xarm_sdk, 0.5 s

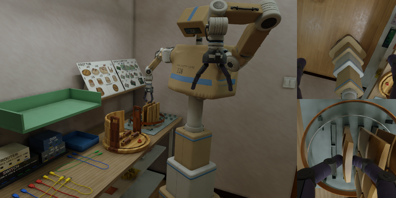R -75 -680 200, 0 0 -100, -46 89 0, 9, tips 0 -12 146, 0 13 147. L 335 400 561, 0 0 -100, 77 -64 0, 126, tips 0 75 146, 0 -74 147. Base. Camera 1030 982 716, -54 -81 -24, -84 55 2
right.set_servo_cartesian([-74.6, -679.7, 199.9, 180.0, 0.0, -152.5])
right.set_gripper_position(63)
right.move_thumb(0.0, -12.5, 146.1)
right.move_index(0.0, 13.4, 146.6)
left.set_servo_cartesian([335.0, 399.8, 561.1, 179.9, 0.0, 50.0])
left.set_gripper_position(850)
left.move_thumb(0.0, 74.6, 146.0)
left.move_index(0.0, -74.0, 146.6)
base.move(0.0, 0.0, 0.0)

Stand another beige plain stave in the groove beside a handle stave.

right.set_servo_cartesian([-68.7, -677.0, 226.7, 180.0, 0.0, -152.5])
right.set_gripper_position(0)
right.move_thumb(0.0, 18.8, 126.4)
right.move_index(0.0, -30.1, 115.2)
left.set_servo_cartesian([335.0, 399.3, 561.2, 179.9, 0.0, 50.0])
